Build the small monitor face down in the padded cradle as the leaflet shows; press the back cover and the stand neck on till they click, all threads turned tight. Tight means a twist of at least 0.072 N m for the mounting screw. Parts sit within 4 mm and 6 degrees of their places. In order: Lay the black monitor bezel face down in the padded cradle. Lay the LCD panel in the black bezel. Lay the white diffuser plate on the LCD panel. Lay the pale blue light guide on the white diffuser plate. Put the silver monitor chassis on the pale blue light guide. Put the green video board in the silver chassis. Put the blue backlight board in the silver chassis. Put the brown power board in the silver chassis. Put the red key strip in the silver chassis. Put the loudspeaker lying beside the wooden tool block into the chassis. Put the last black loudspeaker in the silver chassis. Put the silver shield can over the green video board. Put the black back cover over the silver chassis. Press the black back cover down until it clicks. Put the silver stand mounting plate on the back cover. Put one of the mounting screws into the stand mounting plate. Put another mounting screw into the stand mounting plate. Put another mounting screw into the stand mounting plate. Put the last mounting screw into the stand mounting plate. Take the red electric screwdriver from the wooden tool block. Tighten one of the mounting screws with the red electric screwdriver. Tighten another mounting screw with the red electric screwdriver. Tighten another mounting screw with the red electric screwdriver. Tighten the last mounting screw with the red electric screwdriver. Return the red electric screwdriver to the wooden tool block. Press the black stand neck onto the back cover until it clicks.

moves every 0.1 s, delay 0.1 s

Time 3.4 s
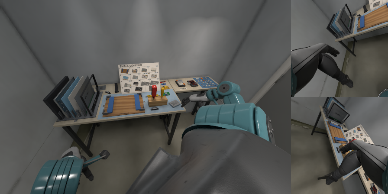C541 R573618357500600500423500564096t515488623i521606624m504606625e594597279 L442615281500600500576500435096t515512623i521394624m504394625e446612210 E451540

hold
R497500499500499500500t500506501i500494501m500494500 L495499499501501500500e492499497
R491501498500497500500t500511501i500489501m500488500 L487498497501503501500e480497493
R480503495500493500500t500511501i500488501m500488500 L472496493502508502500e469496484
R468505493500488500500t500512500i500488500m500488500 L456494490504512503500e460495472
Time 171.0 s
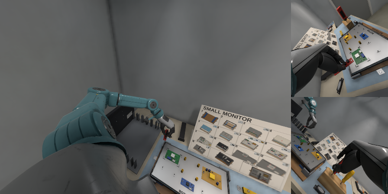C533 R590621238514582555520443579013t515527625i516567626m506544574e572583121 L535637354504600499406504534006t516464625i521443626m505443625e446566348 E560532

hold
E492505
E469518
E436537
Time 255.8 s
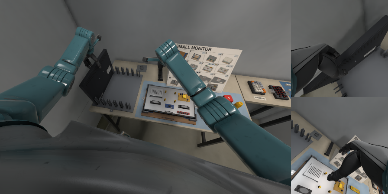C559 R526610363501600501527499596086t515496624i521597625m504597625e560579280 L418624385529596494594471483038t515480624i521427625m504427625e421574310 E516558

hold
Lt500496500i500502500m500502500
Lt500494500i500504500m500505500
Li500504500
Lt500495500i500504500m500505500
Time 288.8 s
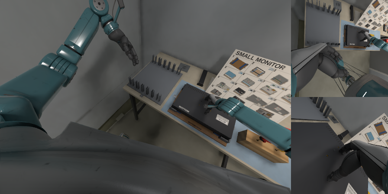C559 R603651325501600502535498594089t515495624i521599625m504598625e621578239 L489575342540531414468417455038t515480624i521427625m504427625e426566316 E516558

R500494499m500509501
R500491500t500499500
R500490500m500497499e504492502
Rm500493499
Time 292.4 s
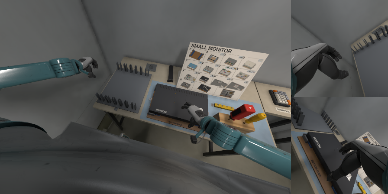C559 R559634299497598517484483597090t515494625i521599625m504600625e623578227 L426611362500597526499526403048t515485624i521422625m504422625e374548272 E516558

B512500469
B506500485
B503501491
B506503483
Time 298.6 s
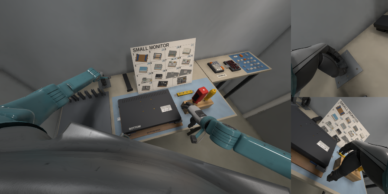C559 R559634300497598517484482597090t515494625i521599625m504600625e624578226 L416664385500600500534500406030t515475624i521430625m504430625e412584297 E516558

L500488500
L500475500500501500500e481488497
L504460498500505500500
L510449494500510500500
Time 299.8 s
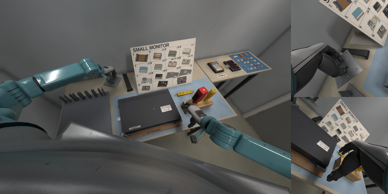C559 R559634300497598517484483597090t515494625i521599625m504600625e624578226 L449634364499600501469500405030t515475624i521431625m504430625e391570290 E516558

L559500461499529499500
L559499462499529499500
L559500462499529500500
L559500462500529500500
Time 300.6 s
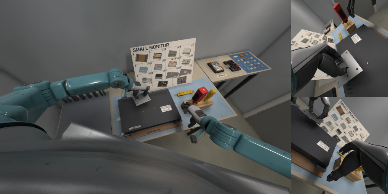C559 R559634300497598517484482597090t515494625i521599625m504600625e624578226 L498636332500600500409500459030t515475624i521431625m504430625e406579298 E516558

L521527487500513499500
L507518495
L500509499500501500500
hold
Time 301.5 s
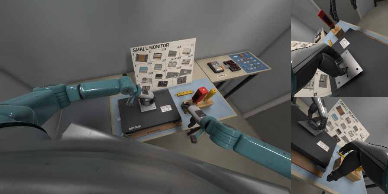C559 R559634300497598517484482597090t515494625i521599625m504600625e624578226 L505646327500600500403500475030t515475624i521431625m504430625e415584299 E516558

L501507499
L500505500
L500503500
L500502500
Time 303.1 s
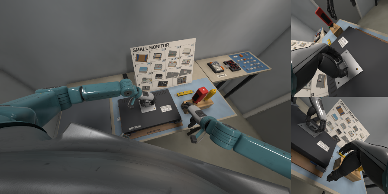C559 R559634300497598517484482597090t515494625i521599625m504600625e624578226 L505649326500600501403500474043t515482625i521424626m504424626e416586298 E516558

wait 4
L500499500
hold
L500494501
L500486501
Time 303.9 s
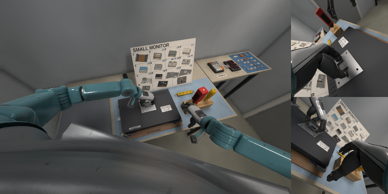C559 R559634300497598517484482597090t515494625i521599625m504600625e624578226 L506649326500600501403500474046t515484625i521423626m504422626e416586298 E516558

L500481500
L499482499
L500486499
L500493500
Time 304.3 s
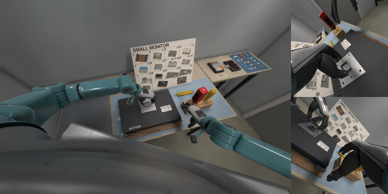C559 R559634300497598517484482597090t515494625i521599625m504600625e624578226 L505643327500600501403500474046t515484625i521423626m504422626e414583300 E516558

hold
hold
Lt500501500i500498500m500501499
Lt500507501i499492501m500511495
Lt500517501i496482501m501526480
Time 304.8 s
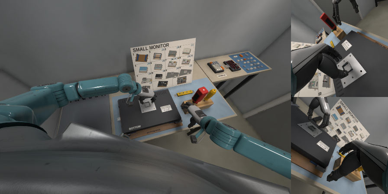C559 R559634300497598517484482597090t515494625i521599625m504600625e624578226 L505641326500600501403500474046t515484625i521422626m504423625e414583300 E516558

Lt500524499i495477499m502532460
Lt500522497i495481497m501521461
Li498489497m501508471
Li499496498
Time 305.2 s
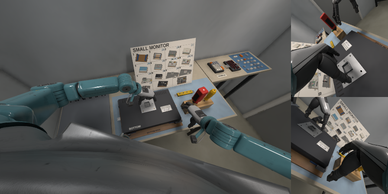C559 R559634300497598517484482597090t515494625i521599625m504600625e624578226 L505641327500600501403500474064t515506624i517398625m505455589e414583300 E516558

Lt500502500m500501494
Lm500501497
hold
hold
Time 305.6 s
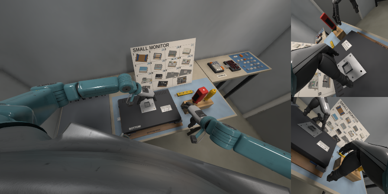C559 R559634300497598517484482597090t515494625i521599625m504600625e624578226 L505641326500600501403500474070t515512623i516398625m506456575e414583300 E516558

hold
hold
R494500500500499500500t500505500i500493500m500494500 L497496509500501500500t500495501i499505500
R486500500499498500500t500511500i500488500m500489500 L492492519500502500500t500490501i499510500
R474501501498496499500t500511500i500487500m500488500 L486488530500504500500t500486501i499509500
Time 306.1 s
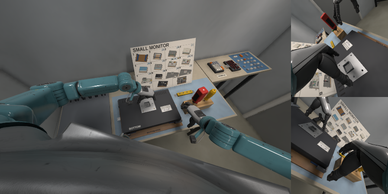C559 R557634300497598517483483597084t516497625i521595625m504597625e624578227 L504640329500600501403500475065t515509624i515403626m506457575e414582301 E516558

R462501502498495499500t499510500i500488500m500488500 L484486536499506500500t500488498
R449502502498493499500t499510500i500487500m500488500 L486487532499505500500t500489493i500507491
R441502502497492499500t500510500i500488500m500488500e463525536 L489490524500504500500t500488485i500510485
R437501502496491499500t500509500i500488500m500488500e458523539 L494495513500502500500t500489485i501511483
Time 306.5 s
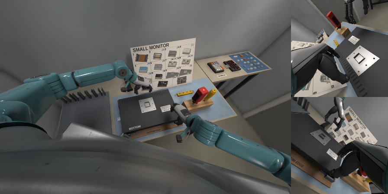C559 R540635300497599514474486596055t515510625i521579625m504581625e615586235 L499635342500600500402500482042t515493621i515415622m506457575e413576305 E516558

R436501503497491499500t500509500i500488500m500488500e454520537 Lt501490489i502509489
R436502502497491499500t500510500i500493500m500488500e450517533 Lt502488494i502510495
R436501502497491499500t500510500i500495500m500495500e448512531 Lt502487498i501510499
R436501502497491499500t500504500i500499500m500499500e446508528 Lt501493499i500503500
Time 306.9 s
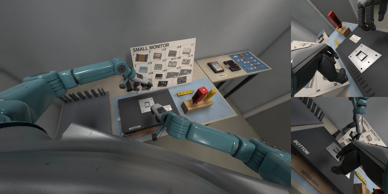C559 R513636301498600508462491592030t515521625i521567625m504567625e596595250 L498634344500600500401500483022t517479607i517428608m506457575e413575306 E516558

R436501503497491499500t501509498i500492499m500496499e445504525 Lt500500499i500501499m500500499
R436502502497491499500t500502500i500498500m500498500e444500522 Lt499506500i500502500
R438501502497492499500t500507498i500497499m500498499e445497518 Lt500501500i501505500
R446501502497493499500t501517495i500491497m500495498e451494513 Lt500498500
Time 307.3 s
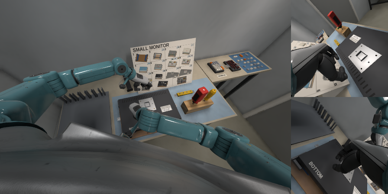C559 R486636302499600503450497587020t515528624i521562625m504564625e573597261 L498634344500600500401500483018t517477606i517431607m506457574e413575306 E516558

R455501502498494500500t500502500i500500499m500499500e460493509 Lt500496500m500500501
R469501501499495500500t501506498i500496499m500497499 Lt500496500
R481500500499497500500t499491503i500507502m500503501 L500500500t500500499i500501500
R491500500 Lt500497499i500504499m500499498
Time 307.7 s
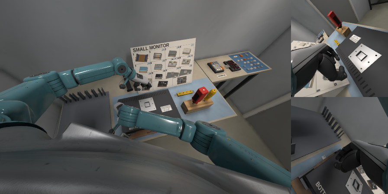C559 R469637302501600500443500582009t516536622i521559624m504562624e555594265 L498634344500600500401500483012t517473606i518435608m506457574e413575306 E516558

Lt501498500i500501500m500499500
R500500500500500501500m500501501 Lt500498500i500503499m500500499
Li500499501m500500501
Li500499500
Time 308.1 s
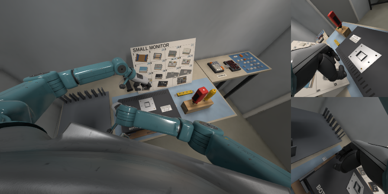C559 R467637302500600500443500582019t515530624i521564625m504564625e553594266 L498634344500600500401500483009t517471606i518437607m506457573e413575306 E516558

B503495500
B508485500
B514475500
B520465500
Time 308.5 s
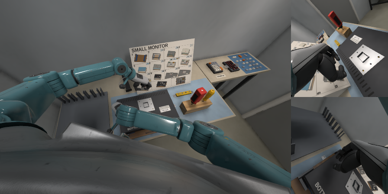C559 R468637302500600500443500582019t515529624i521564625m504564625e553594265 L498634344500600500401500483010t517471606i518436607m506456574e413575305 E516558

B524457500
B528451500
B530447500
B532445500
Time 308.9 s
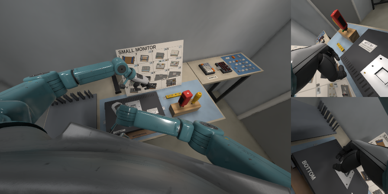C559 R468637302500600500443500582019t515529624i521564625m504564625e550594265 L498634344500600500401500483010t517471606i518436607m506456574e410575305 E516558

B532444499
B531445499
B529449500
B526454500
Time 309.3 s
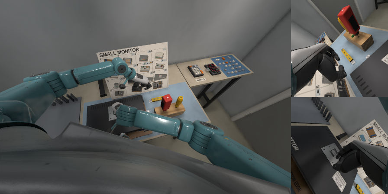C559 R467637302500600500443500582019t515529624i521564625m504564625e550594265 L498634344500600500401500483010t517471606i518436607m506456574e410575305 E516558

B522461500
B518469500
B512478500
B506489500
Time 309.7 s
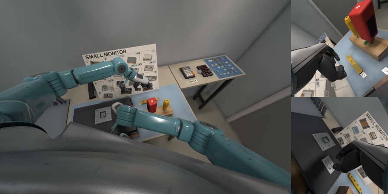C559 R467637302500600500443500582019t515529624i521564625m504564625e551594265 L497634344500600500401500483010t517471606i518436607m506456574e411575305 E516558

hold
hold
hold
hold
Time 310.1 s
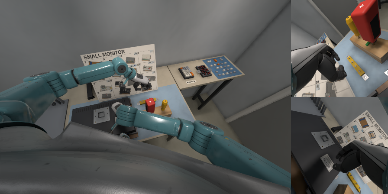C559 R468637302500600500443500582019t515529624i521564625m504564625e554594266 L498634344500600500401500483010t517471606i518436607m506456574e414575306 E516558

hold
hold
hold
R500515501 L499507499500507500500
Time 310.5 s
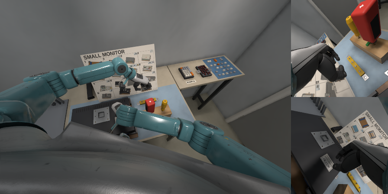C559 R468637302500600500443500582019t515529624i521564625m504564625e553594266 L498634344500600500401500483010t517471606i518436607m506456574e413575306 E516558

R501528502 L499516497500515500500
R501526501 L497528494500526500500
R501515500 L496536493500534500500
R500506500 L496540492500537500500
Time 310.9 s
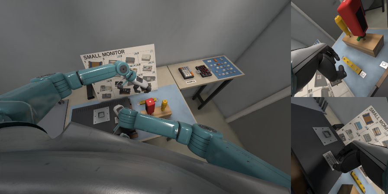C559 R468646302500600500443500582019t515529624i521564625m504564625e553596263 L497642342500600500401500510010t517471606i518436607m506456574e417577306 E516558

R500502501 L497539492500535500500
L498530495500524500500
L499519498501511500500
L500509500
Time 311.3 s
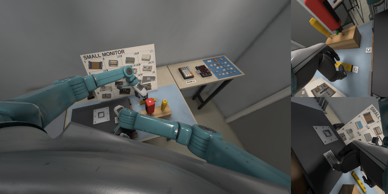C559 R468647302500600500443500582019t515529624i521564625m504564625e552596263 L495656340500600499413501549010t517471606i518436607m506456574e430582307 E516558

hold
L500500500
hold
L500501500
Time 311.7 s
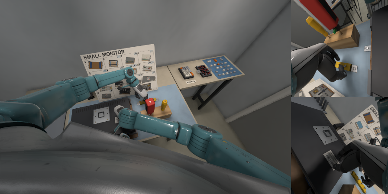C559 R468646303500600500443500582019t515529624i521564625m504564625e553596263 L496658340500600500414500550010t517471606i518436607m506456574e432583307 E516558

L501505501
L502509501
L503513501
L503515501499501501500
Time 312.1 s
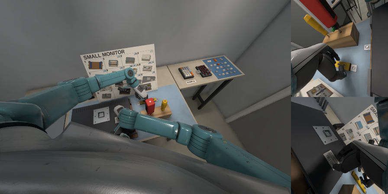C559 R468646303500600500443500582019t515529624i521564625m504564625e553596263 L496660340500600500413500550010t517471606i518436607m506456574e434584307 E516558

L502513500
L501509500500500500500
hold
hold
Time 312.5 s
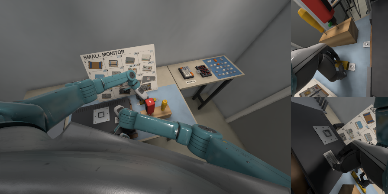C559 R468646303500600500443500582019t515529624i521564625m504564625e553596263 L497665340500600499414500551010t517471606i518436607m506456574e439585306 E516558

hold
Lt500496501i500505501
hold
Li500505500
Lt501497500i501506500
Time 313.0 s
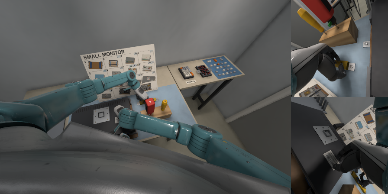C559 R468646303500600500443500582019t515529624i521564625m504564625e553596263 L497665340500600500414500551006t517469607i518439608m506456574e439585306 E516558

Li501506500
Lt501498500i501506500
Lt500497500i501506499
hold
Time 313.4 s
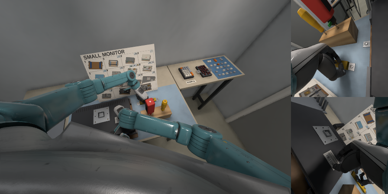C559 R468646303500600500443500582019t515529624i521564625m504564625e553596263 L497665340500600500414500551000t518466607i519445609m506456574e439585306 E516558

Lt500501499i500501499
Lt500499498i500503498m500500499
L500501500t500497497i500504497m500500497
Li500503498
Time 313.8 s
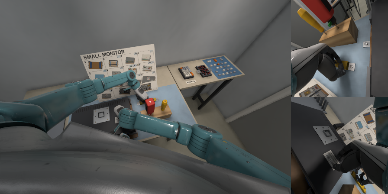C559 R468647303500600500443500582019t515529624i521564625m504564625e553596263 L497665340500600500414500551000t518466607i519447608m506456574e439585306 E516558

Li501504498m500500497
Lt500496498m500500497
Lm500500497
Lm500500497
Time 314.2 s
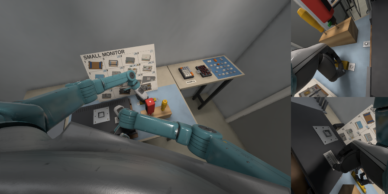C559 R468646303500600500443500582019t515529624i521564625m504564625e553596263 L497665340500600500414500551000t518465606i519447608m506456570e439585306 E516558

hold
L500499500m500500497
L500497500
L500491500
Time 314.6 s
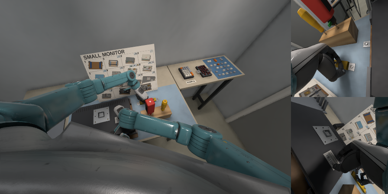C559 R468646303500600500443500582019t515529624i521564625m504564625e553596263 L497665340500600499414500551000t518465606i519447608m506456566e439585306 E516558

L499483500
L496470500500497500500
L490456498500491500500e457483503
L481451496500485500500
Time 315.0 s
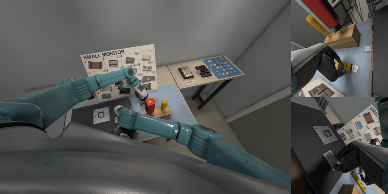C559 R468646303500600500443500582019t515529624i521564625m504564625e553596263 L496656340499600500412500548000t518465606i519447608m506456565e433583307 E516558

L471455494500481500500
L459468495499478499500
L447483495499476499500
L439494496499474499500
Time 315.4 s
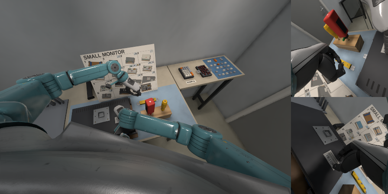C559 R468646303500600500443500582019t515529624i521564625m504564625e553596263 L482639338500600500402500521000t518465606i519447608m506456565e409575303 E516558

L435499496500473500500
L434501497500473500500
L435501497500474500500
L437500493500474500500
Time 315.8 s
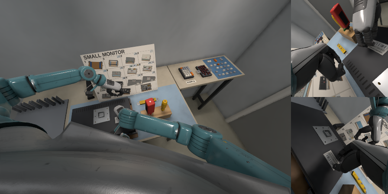C559 R468646303500600500443500582019t515529624i521564625m504564625e553596263 L455638336500600500402500482000t518465606i519447608m506456565e387565289 E516558

L442500485500474500500
L455500480500477500500
L473501480500484500500
L485502482500489500500
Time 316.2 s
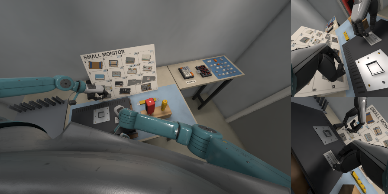C559 R468646303500600500443500582019t515529624i521564625m504564625e553596263 L433638330500600500414500449000t518465606i519447608m506456565e376549276 E516558

L489502483500491500500
L489502482499491500500
L489502482500491500500
L490505485500492500500
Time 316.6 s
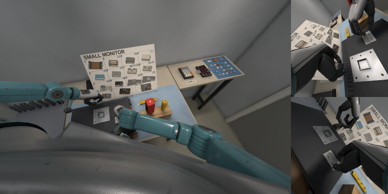C559 R468646303500600500443500582019t515529624i521564625m504564625e553596263 L428639322500600500422500438000t518465606i519447608m506456565e373541272 E516558

L491509490500493500500
L490512495500493500500
L490513495500493500500
L490513495500493500500
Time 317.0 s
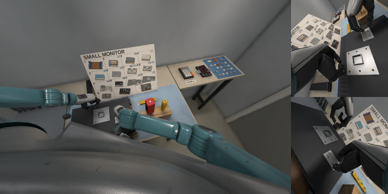C559 R468646303500600500443500582019t515529624i521564625m504564625e553596263 L424643318500600500428500430000t518465606i519447608m506456565e373540271 E516558

L491513495500493500500
L495513497t501497499m500499499
L499512499
L500508500
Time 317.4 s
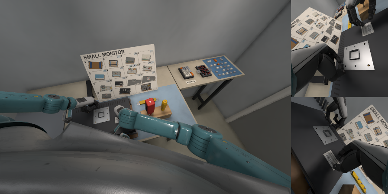C559 R468646303500600500443500582019t515529624i521564625m504564625e553596263 L421648317500600500434500425000t518465606i519447608m506456565e373542271 E516558

hold
hold
hold
L500501500
hold
